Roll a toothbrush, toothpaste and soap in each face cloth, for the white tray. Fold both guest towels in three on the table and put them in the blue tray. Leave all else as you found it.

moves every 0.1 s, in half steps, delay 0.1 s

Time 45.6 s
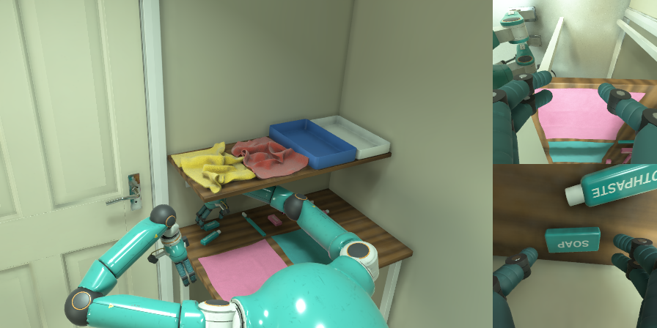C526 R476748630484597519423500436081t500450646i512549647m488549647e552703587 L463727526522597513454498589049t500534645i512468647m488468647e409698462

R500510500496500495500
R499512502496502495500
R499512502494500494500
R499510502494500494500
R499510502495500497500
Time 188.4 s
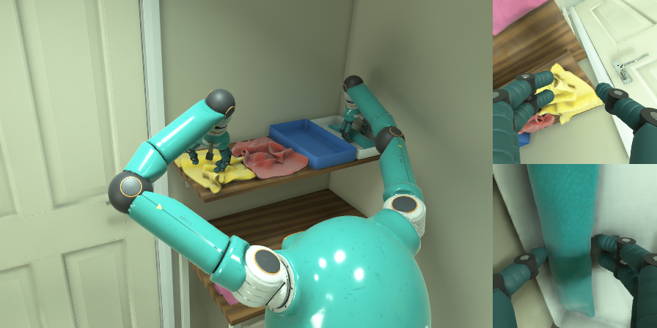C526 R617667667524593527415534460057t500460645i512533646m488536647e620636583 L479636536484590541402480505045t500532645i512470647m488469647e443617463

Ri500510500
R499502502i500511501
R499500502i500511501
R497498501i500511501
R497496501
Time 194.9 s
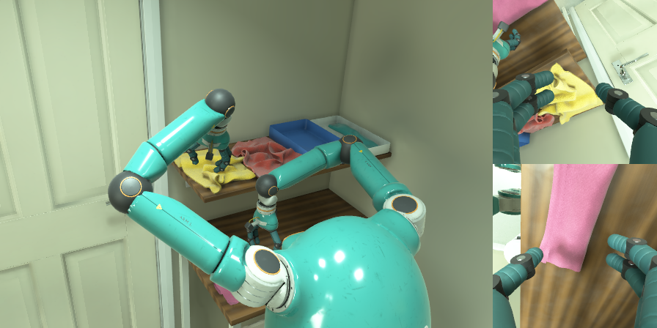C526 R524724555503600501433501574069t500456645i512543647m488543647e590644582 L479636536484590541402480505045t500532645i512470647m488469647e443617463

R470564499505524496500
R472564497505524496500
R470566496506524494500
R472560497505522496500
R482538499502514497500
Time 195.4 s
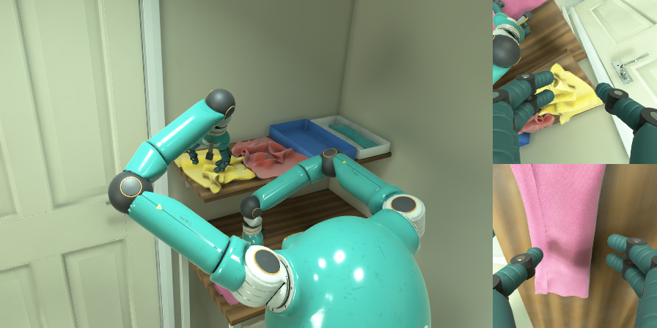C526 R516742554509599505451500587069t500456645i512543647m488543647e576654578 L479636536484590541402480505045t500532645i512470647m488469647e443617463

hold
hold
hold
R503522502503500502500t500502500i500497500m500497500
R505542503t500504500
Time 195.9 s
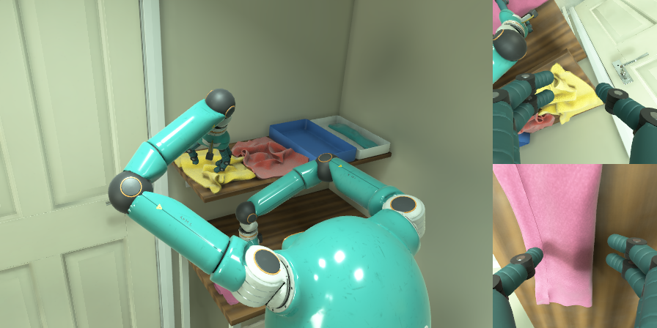C526 R515745554510599505455500589069t500456645i512543647m488543647e573658577 L479636536484590541402480505045t500532645i512470647m488469647e443617463

R503536502t500502500
R499518502t500505500i500496500m500497500
R500510500t500500501i500499500m500499500
R501510498t500499500
Ri500501500m500501500
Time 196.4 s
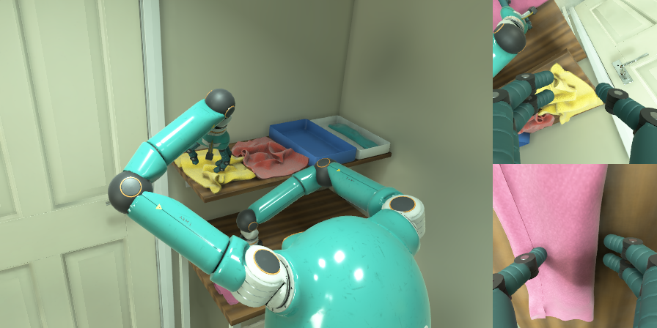C526 R515752555509599506455499589062t500460646i512539647m488539647e572662577 L479636536484590541402480505045t500532645i512470647m488469647e443617463

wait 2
Rt500504500i500496500m500496500
Rt500505500i500495500m500495500
Rt500505500i500495500m500495500
Rt500505500i500495500m500495500
Rt500505500i500495500m500495500
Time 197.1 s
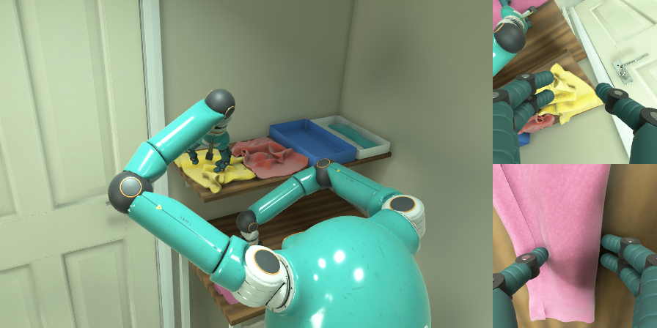C526 R515753554509599506455499589055t500463645i512535647m488536647e572663576 L479636536484590541402480505045t500532645i512470647m488469647e443617463

Rt500505500i500495500m500495500
Rt500505500i500495500m500494500
Rt500505500i500495500m500494500
Rt500505500i500495500m500494500
Rt500505500i500494500m500494500
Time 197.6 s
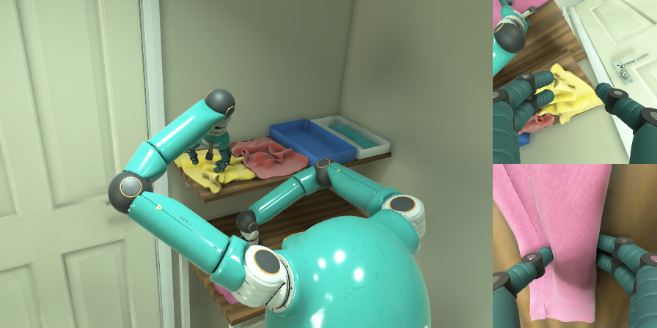C526 R515753554509599506455499589043t500469646i512530647m488528647e572663576 L479636536484590541402480505045t500532645i512470647m488469647e443617463

Rt500506500m500494500
Rt500501499i500493499m500494499
Rt500501499i500493499m500493499
Ri500498499m500493499
Rt500501499m500493499
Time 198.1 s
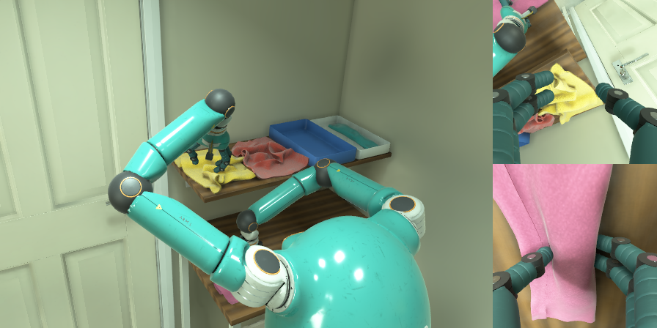C526 R515753554509599506455499589041t500468646i512527647m488524647e572663576 L479636536484590541402480505045t500532645i512470647m488469647e443617463

Rm500493499
Rt500504499i500497499m500496498
Rt500510498i500493498m500493497
Rt500515497i500490498m500490497
Rt500516497i500489498m500489497
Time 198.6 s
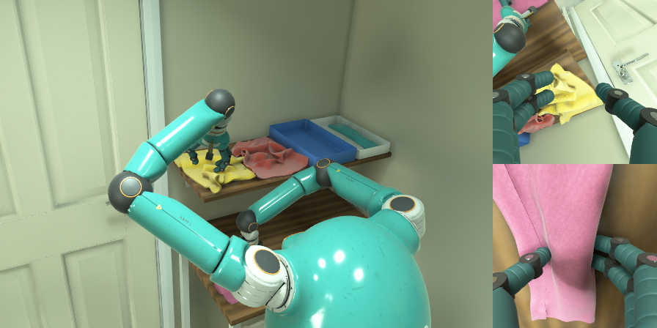C526 R515753554509599506455499589040t500466645i512525646m488521647e572663576 L479636536484590541402480505045t500532645i512470647m488469647e443617463

hold
hold
Ri500490497
R499502502
hold
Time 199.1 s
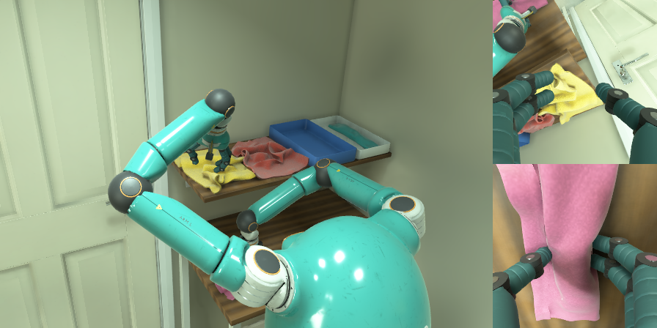C526 R515753554509599506455499589039t500467646i512525647m488521647e572663576 L479636536484590541402480505045t500532645i512470647m488469647e443617463

hold
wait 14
R500492500
R500482500
R504462500e507468504
R510444499
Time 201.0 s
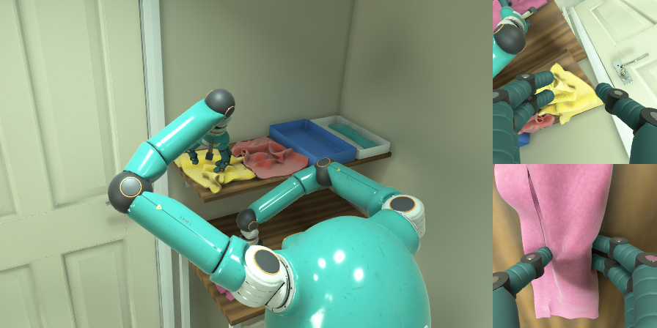C526 R515751555509599506455499589038t500467646i512525647m488521647e572662577 L479636536484590541402480505045t500532645i512470647m488469647e443617463

R513440498500498500500t500512497i500491498m500490497
R517448499500496500500t500507498i500493499m500493498
R520450498500494500500t500505499i500494499m500494499
R515458498t500498503i500501502m500502503
Rt500497504i500502503m500502504
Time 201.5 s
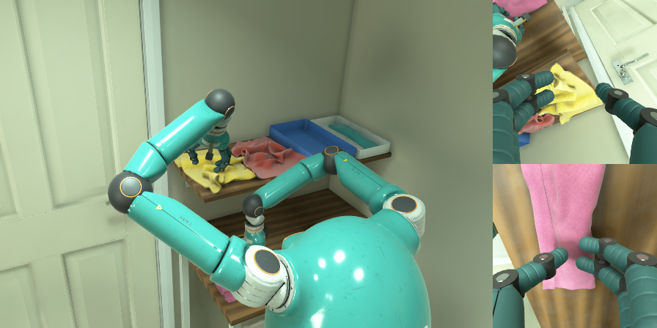C526 R519736554509599507453498588007t500485642i512511643m488507643e577651579 L479636536484590541402480505045t500532645i512470647m488469647e443617463

R503496499t500499503i500501503m500501503
Rt500502501i500498501m500497501
Rt500504500i500496500m500495500
Rt500505500i500495500m500495500
Rt500505500i500495500
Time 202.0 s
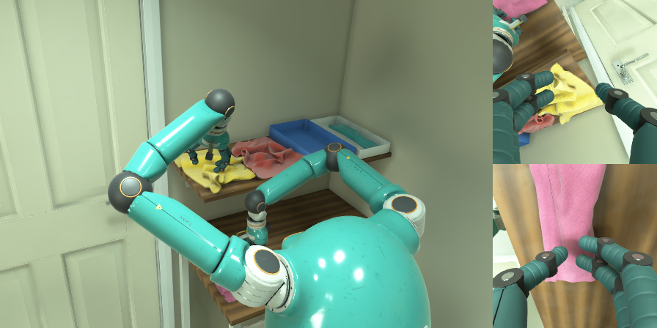C526 R520734554509599507452498588008t500484645i512512646m488507647e579650579 L479636536484590541402480505045t500532645i512470647m488469647e443617463

Rt500505500i500495500
R497504501t500494500i500509500m500513500
R492510502498500503500t500484500i500519500m500522500
R487516502t500476500i500524500m500528500
R487518502498502503500t500476500i500525500m500526500
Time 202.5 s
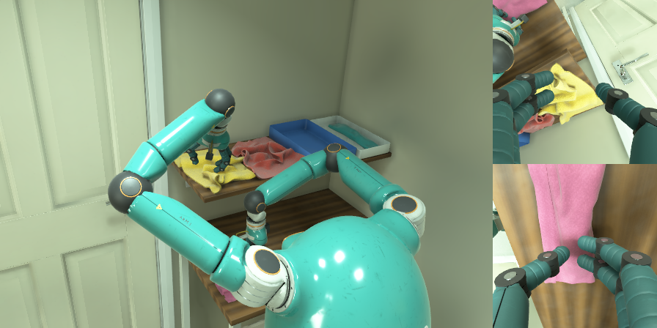C526 R519735554508599506452498588015t500483646i512515647m488514647e578651579 L479636536484590541402480505045t500532645i512470647m488469647e443617463

R487518502497502505500
R487518502497502505500
R488518500499500506500
R494518499499500506500
R498518499498502503500
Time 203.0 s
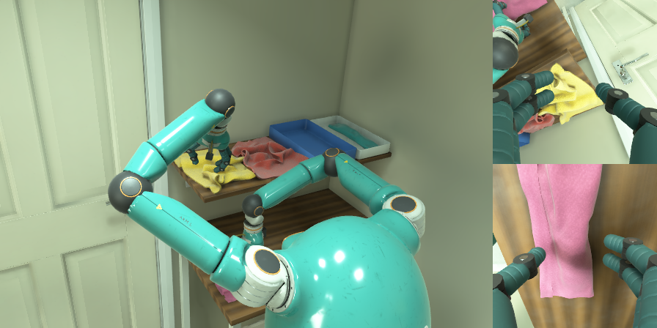C526 R516739555504600504453499588062t500459646i512539647m488539647e578655579 L479636536484590541402480505045t500532645i512470647m488469647e443617463

R499518502498502503500
R499516502497502505500
R499516502
R500514500498502503500
hold
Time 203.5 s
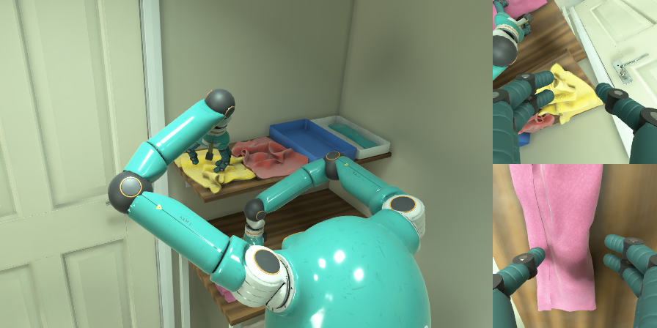C526 R516744555500600502455498589064t500459645i512540647m488540647e579658580 L479636536484590541402480505045t500532645i512470647m488469647e443617463

hold
hold
R501524498t500502500i500499500m500499500
R501544498t500506500i500496500m500495500
R501538498t500502500i500498500m500498500
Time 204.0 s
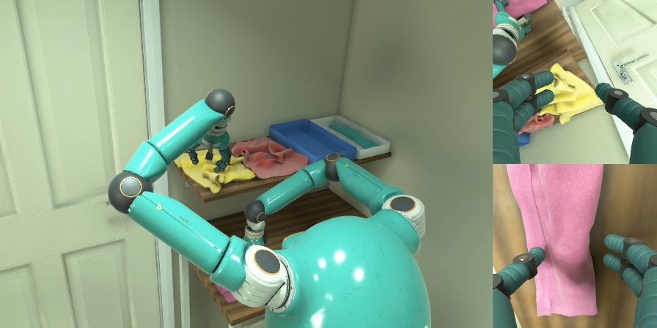C526 R515747554499600501455498589063t500459646i512540647m488540647e580660580 L479636536484590541402480505045t500532645i512470647m488469647e443617463

R498518499t500507499i500494499m500494499
R500512500t500501500i500499500m500499500
R500512500t500499500
R500508500m500502500
Rm500501500
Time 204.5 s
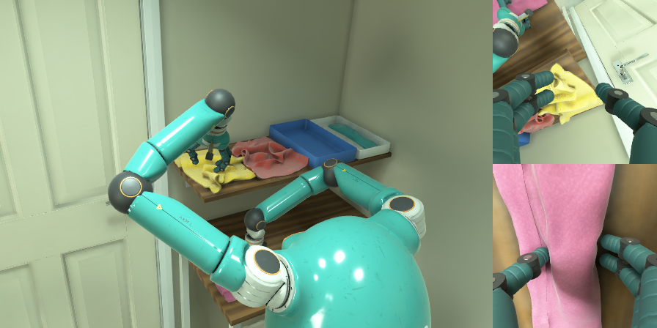C526 R516753554499600501455498589054t500464645i512536646m488535647e579664580 L479636536484590541402480505045t500532645i512470647m488469647e443617463

hold
Rt500498501
Rt500503501i500496500m500496500
Rt500504500i500495500m500495500
Rt500505500i500495500m500495500
Rt500505500i500495500m500495500
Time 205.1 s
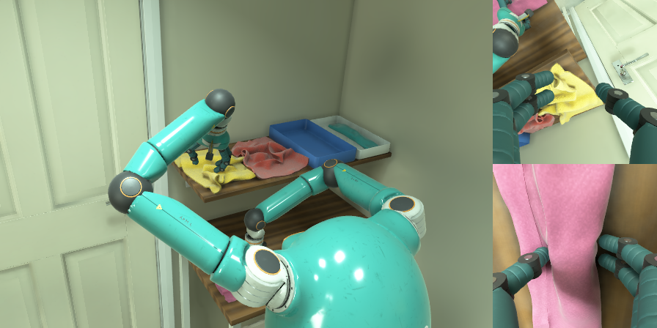C526 R516753554499600501455499589050t500465645i512533647m488533647e579665580 L479636536484590541402480505045t500532645i512470647m488469647e443617463

Ri500495500m500495500
Rt500505500i500495500m500495500
Rt500505500i500495500m500495500
Rt500502500i500495500m500495500
Rt500499500i500494500m500495500
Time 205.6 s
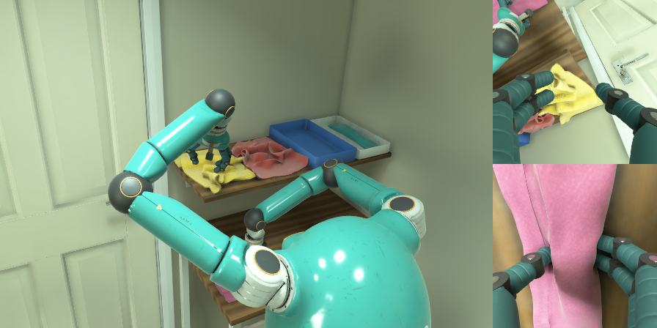C526 R516753554499600500455499589042t500468646i512529647m488526647e579665580 L479636536484590541402480505045t500532645i512470647m488469647e443617463

Rm500495500
Ri500493499m500494500
Ri500493499m500494500
Rt500501500i500493499m500494499
Rt500501500i500493499m500493499
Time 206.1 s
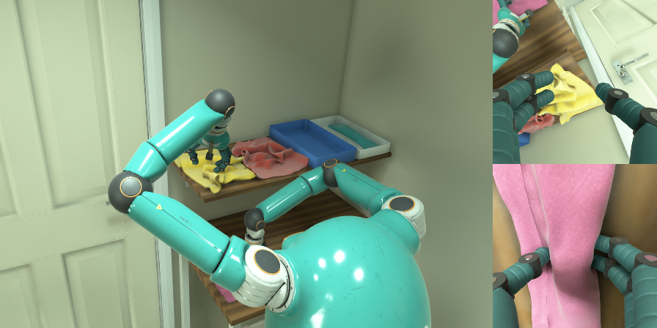C526 R515753554499600501455499589041t500465645i512525647m488522647e579664580 L479636536484590541402480505045t500532645i512470647m488469647e443617463

Rt500501500i500493499m500493499
Rt500501500i500493499
Rt500501500i500493499m500493499
Rt500501500i500493499m500493499
Rt500501500i500493499m500493499
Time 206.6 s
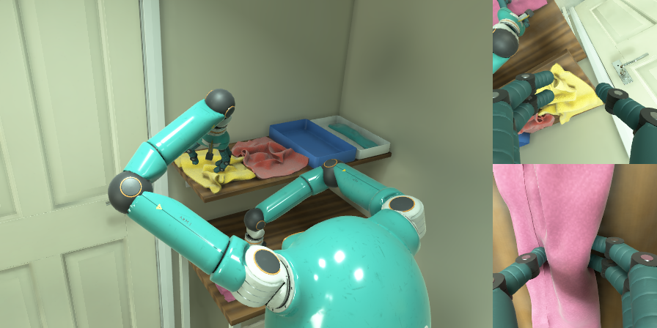C526 R515753554499600501455499589041t500462646i512521647m488518647e579664580 L479636536484590541402480505045t500532645i512470647m488469647e443617463

Rt500501500i500493499m500493499
Rt500501500i500493499m500493499
Rt500501500i500497499m500493499
Rt500501500i500498499m500493499
Rt500501500m500492499
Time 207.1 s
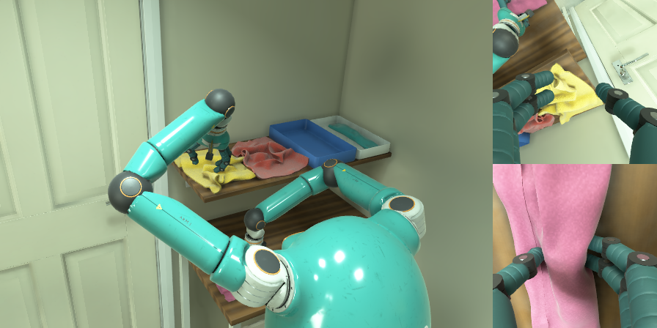C526 R515753554499600501455498589041t500459646i512518648m488515648e579664580 L479636536484590541402480505045t500532645i512470647m488469647e443617463

Rt500501500
Rt500501500m500492499
Rt500501500m500491499
hold
Rt500501500m500490498
Rt500501500m500489498
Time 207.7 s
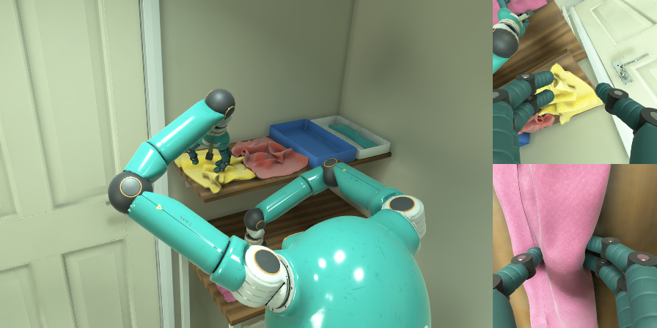C526 R515753555499600502455498589041t500457646i512517647m488513649e579664580 L479636536484590541402480505045t500532645i512470647m488469647e443617463

Rt500501500
Rt500504500i500497499m500492497
Rt500510499i500494498m500489495
Rt500515498i500491497m500486493
Rt500516498i500491497m500485494
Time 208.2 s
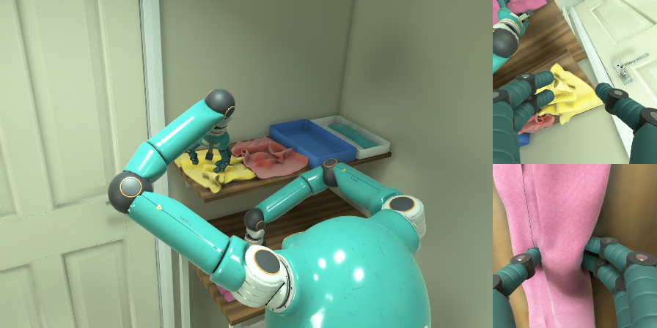C526 R515753555499600502455498589039t500456645i512515646m488511648e579664580 L479636536484590541402480505045t500532645i512470647m488469647e443617463

hold
hold
hold
hold
hold
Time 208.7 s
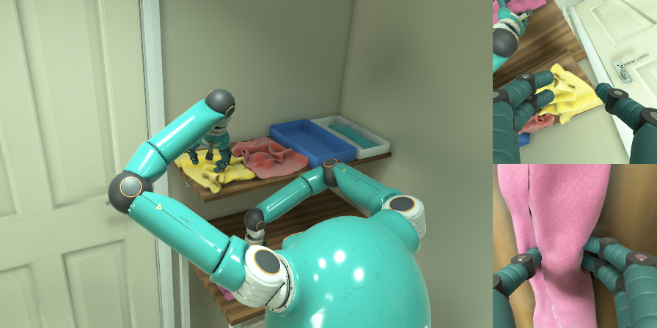C526 R515753554499600502455498589038t500457645i512514646m488511648e579664580 L479636536484590541402480505045t500532645i512470647m488469647e443617463

hold
hold
hold
hold
hold
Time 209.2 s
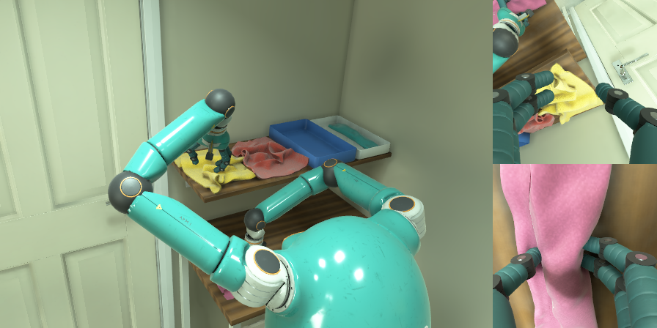C526 R515753554499600502455498589038t500457645i512514646m488511648e579664580 L479636536484590541402480505045t500532645i512470647m488469647e443617463

hold
hold
hold
hold
hold
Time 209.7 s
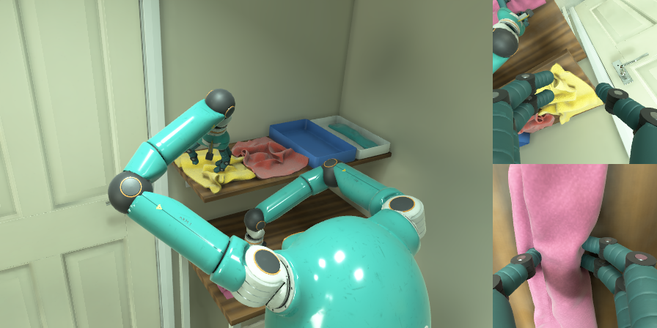C526 R515753554499600502455498589038t500457645i512514646m488511648e579664580 L479636536484590541402480505045t500532645i512470647m488469647e443617463

hold
hold
hold
hold
hold
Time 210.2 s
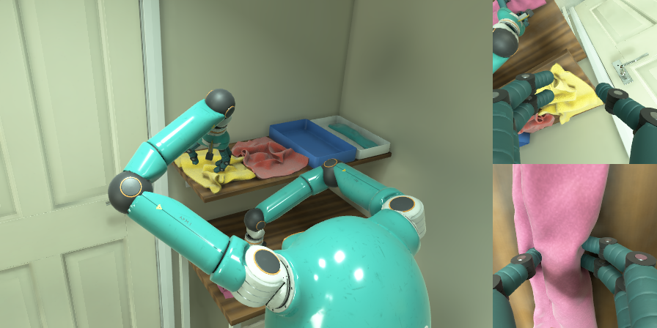C526 R515753554499600502455498589038t500457645i512514646m488511648e579664580 L479636536484590541402480505045t500532645i512470647m488469647e443617463

hold
hold
hold
hold
hold
